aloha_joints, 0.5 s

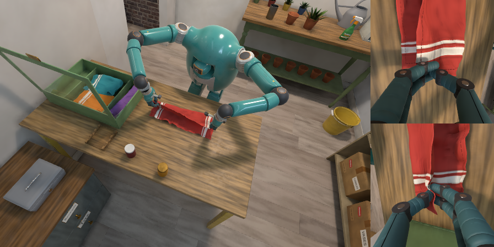R joints 112 53 -92 80 121 -85 35, 502 -132 92, -34 12 -93, 93 22 -31, 0, tips 0 -3 145, 12 4 148, -12 3 147. L joints 93 79 -72 104 -68 86 -125, 437 250 91, -26 -18 -95, -95 -14 29, 0, tips 0 2 143, 12 3 143, -12 -2 146. Torso joints 421. Base. Camera 1137 373 1021, -53 -23 -81, -52 85 9
[1.630, 1.374, -1.257, 1.813, -1.183, 1.495, -2.189, 0.00, 0.000, 0.002, 0.143, 0.012, 0.003, 0.143, -0.012, -0.002, 0.146, 1.959, 0.926, -1.603, 1.397, 2.117, -1.486, 0.604, 0.00, 0.000, -0.003, 0.145, 0.012, 0.004, 0.148, -0.012, 0.003, 0.147, 0.421, 0.000, 0.000, 0.000]

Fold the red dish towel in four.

[1.601, 1.272, -1.280, 1.638, -1.216, 1.514, -2.285, 0.00, 0.000, -0.013, 0.134, 0.012, 0.011, 0.138, -0.012, 0.014, 0.138, 1.914, 0.799, -1.617, 1.201, 2.089, -1.521, 0.533, 0.00, 0.000, 0.018, 0.133, 0.012, -0.014, 0.138, -0.012, -0.015, 0.138, 0.421, 0.000, 0.000, 0.000]
